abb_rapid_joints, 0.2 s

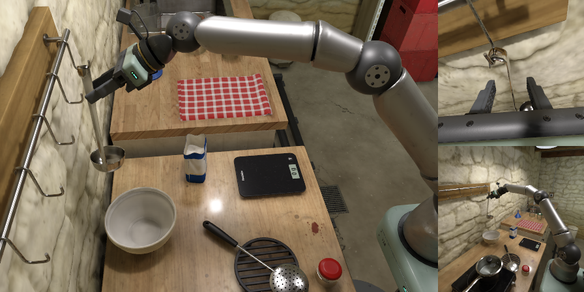R joints 35 41 26 52 17 35 -26, 814 -224 507, 87 11 -49, 0 -98 -22, 48. Torso joints 591. Base. Camera 629 408 1002, -8 -67 -74, -99 11 1
MoveAbsJ [35.3,41.3,26.3,52.4,17.1,35.5,-25.5], vmax, fine, tool0;
g_MoveTo 48.4;
Set_torso [590.7];
Set_base [0.0,0.0,0.0];

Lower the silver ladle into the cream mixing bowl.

MoveAbsJ [33.5,43.6,25.3,49.1,16.2,36.0,-24.7], vmax, fine, tool0;
Set_base [0.0,-0.1,0.0];
